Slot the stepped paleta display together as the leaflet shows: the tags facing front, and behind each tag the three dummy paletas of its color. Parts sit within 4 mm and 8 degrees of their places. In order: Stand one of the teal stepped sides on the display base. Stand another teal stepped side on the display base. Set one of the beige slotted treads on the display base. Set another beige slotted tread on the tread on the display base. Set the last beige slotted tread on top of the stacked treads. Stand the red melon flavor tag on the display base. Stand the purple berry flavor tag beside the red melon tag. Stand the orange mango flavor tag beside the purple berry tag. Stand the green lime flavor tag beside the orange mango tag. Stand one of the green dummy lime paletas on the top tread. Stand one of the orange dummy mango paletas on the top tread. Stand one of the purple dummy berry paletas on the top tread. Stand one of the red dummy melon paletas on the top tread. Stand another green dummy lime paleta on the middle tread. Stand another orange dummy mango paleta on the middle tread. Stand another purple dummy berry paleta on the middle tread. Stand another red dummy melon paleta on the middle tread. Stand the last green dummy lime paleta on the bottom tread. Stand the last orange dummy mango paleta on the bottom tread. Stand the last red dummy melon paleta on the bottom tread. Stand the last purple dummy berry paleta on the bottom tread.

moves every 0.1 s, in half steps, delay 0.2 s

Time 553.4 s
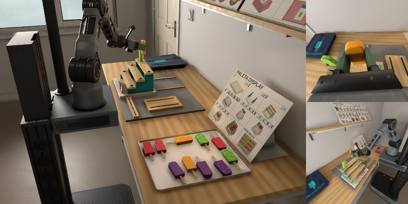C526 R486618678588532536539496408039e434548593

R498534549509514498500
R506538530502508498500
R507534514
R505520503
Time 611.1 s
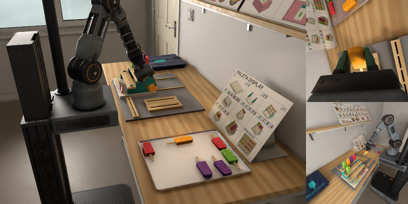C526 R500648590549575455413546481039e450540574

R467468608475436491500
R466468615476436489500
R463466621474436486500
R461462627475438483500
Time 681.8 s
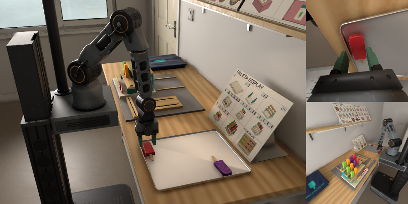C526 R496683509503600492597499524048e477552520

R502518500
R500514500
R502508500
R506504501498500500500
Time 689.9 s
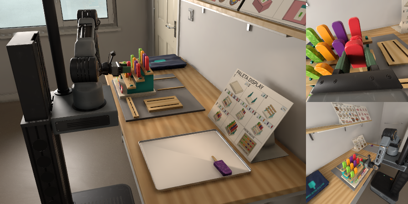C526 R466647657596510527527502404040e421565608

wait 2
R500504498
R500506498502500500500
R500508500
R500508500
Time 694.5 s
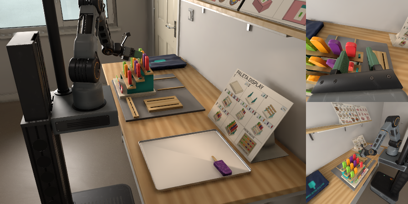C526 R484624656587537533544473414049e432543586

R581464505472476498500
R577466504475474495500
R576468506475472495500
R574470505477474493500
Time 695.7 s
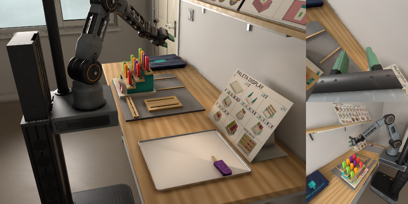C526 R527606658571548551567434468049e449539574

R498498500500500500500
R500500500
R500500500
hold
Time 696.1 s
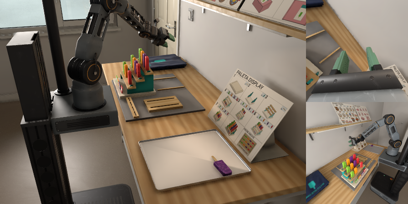C526 R527606658571548551568434468049e449539574

B494500500
B484500500
B473500500
B462500500
B453500500
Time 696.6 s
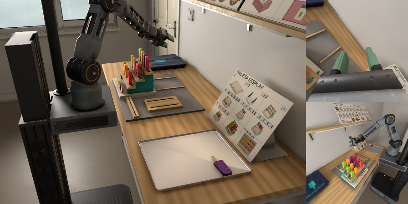C526 R524606657571548551568434468049e446539573

B446500500
B441500499
B437500499
B435500498
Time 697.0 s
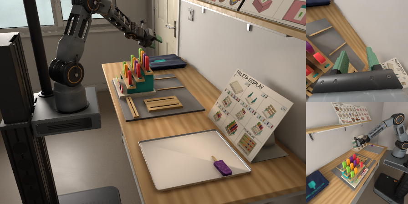C526 R505606652572548551567434467049e427539568

B435500498
B439500498
B443500498
B449500498
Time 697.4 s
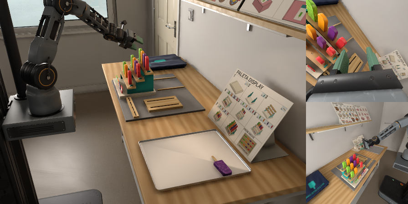C526 R478606645572548551567434467049e400539561

B457500499
B468500499
B478500499
B490500499
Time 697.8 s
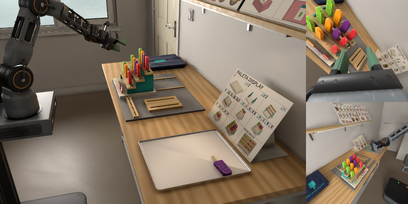C526 R456606639572548550567434467049e378539556

B499500495
B505500484
B511500469
R503500496 B515499454
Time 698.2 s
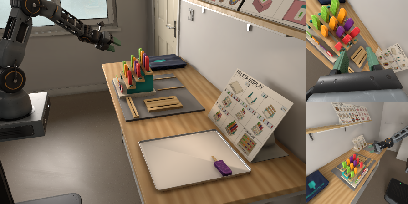C526 R452606637572548550567434467049e373539554

B518499443
B521499436
R502500498 B523498431
B524498427
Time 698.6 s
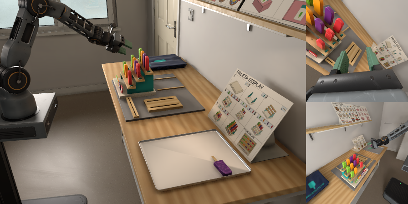C526 R472606622578548540562434458049e383539550

R502500498 B524498429
B523499434
B521499439
B518499446
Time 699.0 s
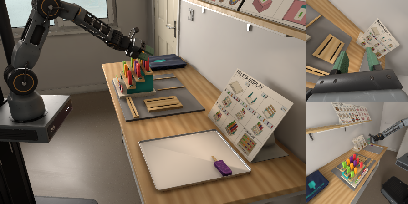C526 R501606591585548522552434446049e399539540

R498500501 B514499457
B510499472
R497498503 B505500486
R499498504 B505500501
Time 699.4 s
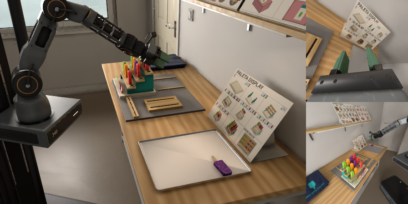C526 R519606564587548508542434438049e409539531

B513500515
B526500529
R504504499 B539501540
B549502551
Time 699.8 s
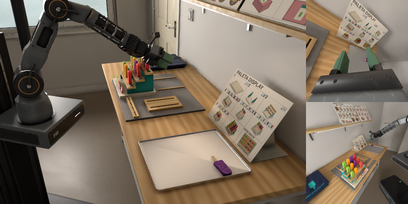C526 R522605562588548507541434438049e413539529

R501502502 B556503558
B560503561
B561503561
R500500502500498500500 B559503559
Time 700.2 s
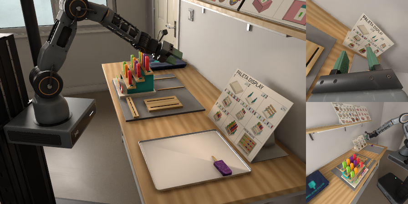C526 R534606580586548520550434444049e430539532

B555503555
B547502547
R500498498 B536502536
B525501524
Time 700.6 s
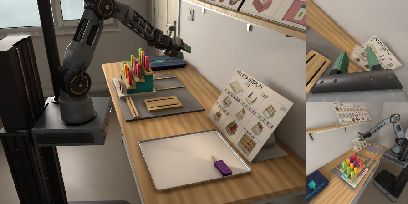C526 R546606606580548536560434455049e452539539

R498498498 B511501509
R498498496
hold
hold
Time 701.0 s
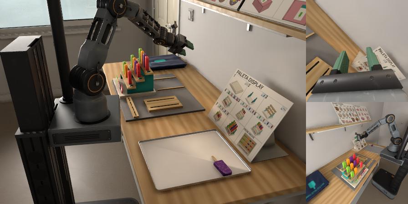C526 R549606617577548542563434460049e461539543

R502502500500502500500
R500500500
hold
hold
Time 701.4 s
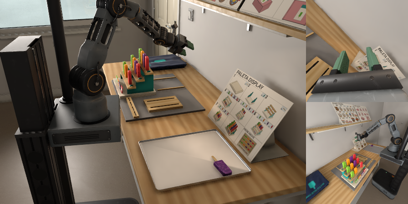C526 R549606616577548542563434459049e461539543

R503506486490494499500 B500500500
R504514472480488497500
R507522458470482494500
R510530447462476493500
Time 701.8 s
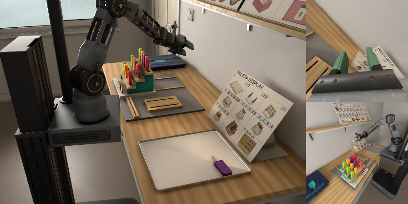C526 R549607615577549541563432462049e461539542

R513534437456470493500
R513538429452468495500
R513542425452464495500
R511542425452462495500
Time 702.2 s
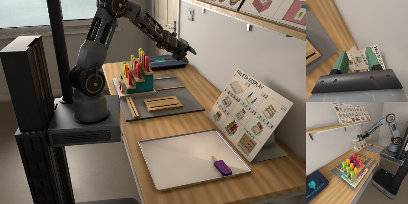C526 R552613604573556540563423494049e462538538

R512542423452462495500
R514542423454462497500
R514546423458460499500
R512546423460460499500
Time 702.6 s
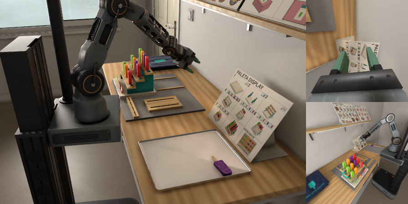C526 R554622587565567537554426539049e465537534

R512544421462458499500
R512546419462454499500
R514546417462450499500
R514546417464450501500
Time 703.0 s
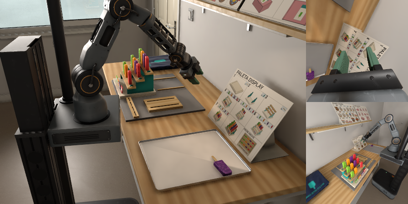C526 R557631570555577533535443575049e470539529

R512546417468450502500
R512546415470446502500
R514544415472444502500
R514544417474446502500
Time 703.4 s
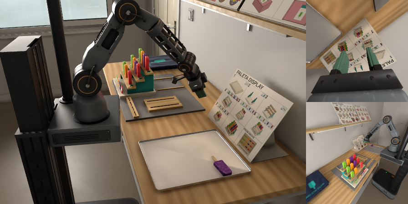C526 R560641552543586529502467594049e478542524

R512546419476444502500
R514546417480444503500
R514544417482444503500
R514544417484442501500
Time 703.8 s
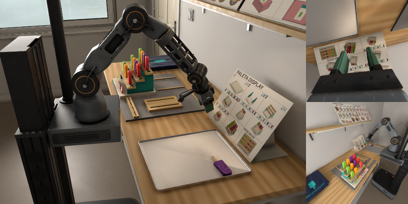C526 R563651533529592527462486591049e487549517

R514544419486440501500
R514544419488440501500
R514544419488440499500
R512542421490440499500
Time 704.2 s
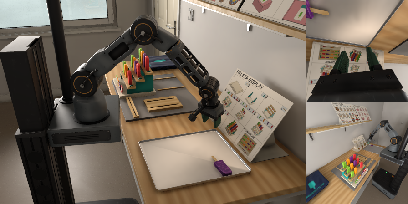C526 R566661515516595525426495567049e496558509

R512540421492442499500
R514542421492442499500
R514542421492440497500
R514542423494442498500
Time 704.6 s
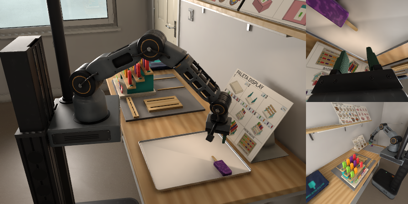C526 R569670497505597523404498527049e502570500

R513536431496450498500
R510530441496456498500
R509522457496466498500
R506516472496478498500
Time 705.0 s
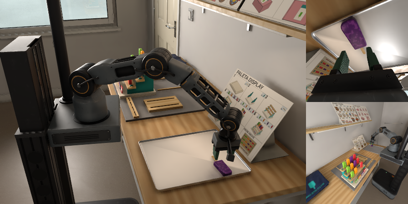C526 R572679480497598519401500485049e506585492

R503508486498488498500
R500502496
hold
hold
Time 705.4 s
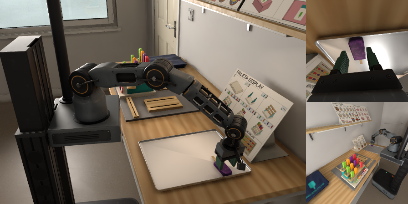C526 R574683473495599516406500466049e507592489

hold
hold
R496506504
R491512507498500500500
R493518508
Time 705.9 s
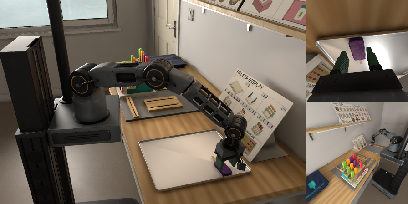C526 R574683473495599516406501466049e507592489

R498524504
R500524500
R500518500
R500510500
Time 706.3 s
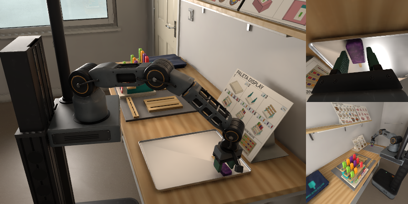C526 R572688474495599515406500466049e508593490

hold
hold
R500500500500500500460
R500500500500500500460
R500500500500500500460
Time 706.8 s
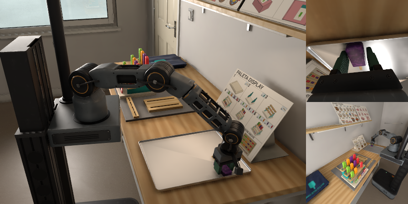C526 R573689474495599515406500466049e508595489

R500500500500500500460
R500500500500500500490
R500500500500500500490
R500500500500500500490
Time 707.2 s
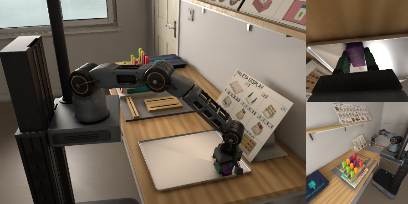C526 R573689474495599515406500466039e508595489

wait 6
R500478500
R500458502
R493452510500498502500
R484458521498496506500
R473462542493492512500
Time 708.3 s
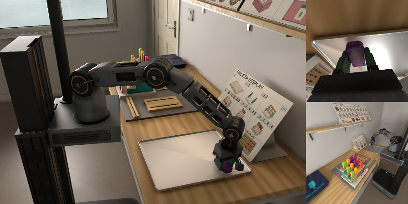C526 R572684475495599515406501466039e507591490

R457466563491488519500
R442468582486482523500
R433468593482478525500
R429466599480474525500
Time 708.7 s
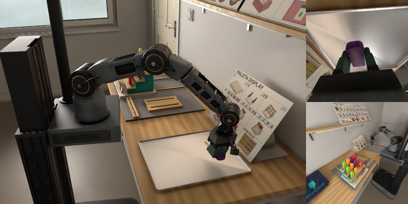C526 R565676485484598509409489460039e506580496

R428466603478470523500
R431464601477468518500
R433464599475466514500
R433466599473462510500
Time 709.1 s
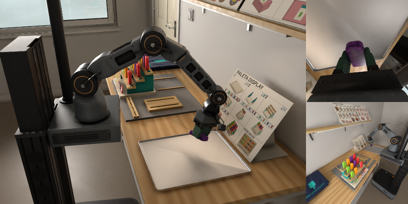C526 R549669507468594488423467446039e503568512

R435466600471460506500
R437464600472458502500
R439464598474456498500
R439466598476452494500
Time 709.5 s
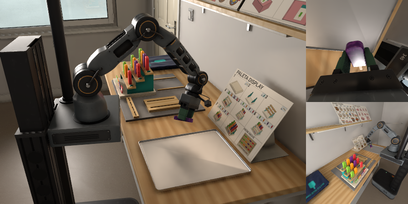C526 R535661529471587460443450435039e494559530

R441466600477452488500
R445466600479452484500
R444466604483450481500
R445466602487450479500
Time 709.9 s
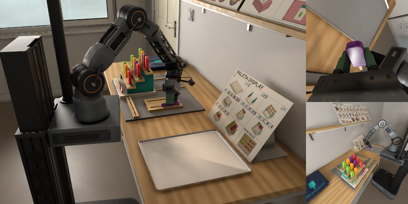C526 R522653552496578437464441428039e481553547

R444464604490452475500
R444466604494454473500
R446468608500454472500
R446468608504458470500
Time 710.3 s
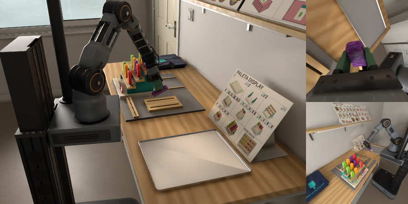C526 R509645575534569436481438424039e464549558

R444466612508460471500
R442466610512462471500
R442466612516462471500
R442466614520466471500
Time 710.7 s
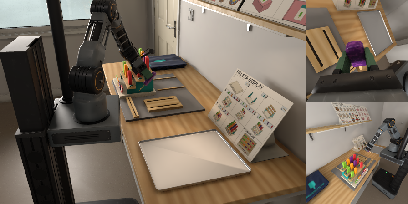C526 R497638600567559455493444417039e450548564

R440466614522468473500
R440466612526472474500
R440464614530474476500
R440464614534476476500
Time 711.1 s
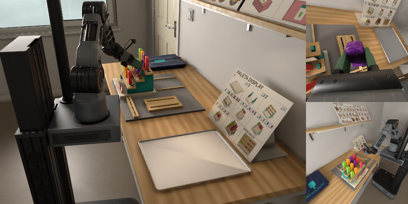C526 R483630625586547483505458409039e438551569

R440466614536476478500
R440468608535478480500
R445468600535482482500
R456480585531486486500
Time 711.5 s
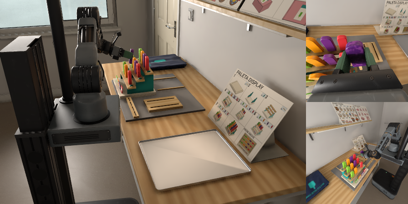C526 R469622650594532509516480403039e430557575

R467494566525490490500
R480514549517494493500
R494536534508496495500
R507562521502498496500
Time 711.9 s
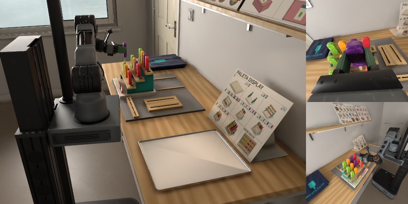C526 R458618667595519524524499403039e424567581

R513582509
R516588503498500500500
R516584501
R514566501
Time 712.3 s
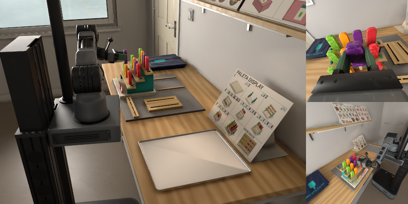C526 R459633671595517525525500403039e423579587

R508546501
R504522500
hold
hold
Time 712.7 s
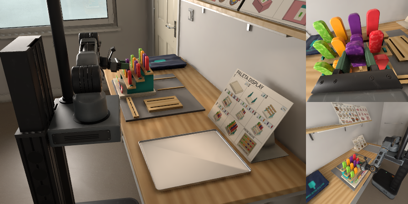C526 R462646672595517525525500403039e424589590

hold
R498500498
R498502498502500500500
R498504498502500498500
R500504496
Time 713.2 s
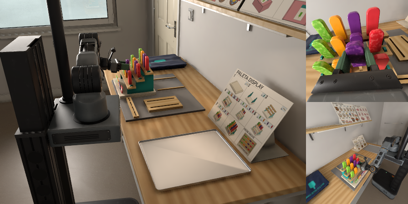C526 R462647671595517525525500403039e424590591

R500504496
R500504498
R500506500
R500506500
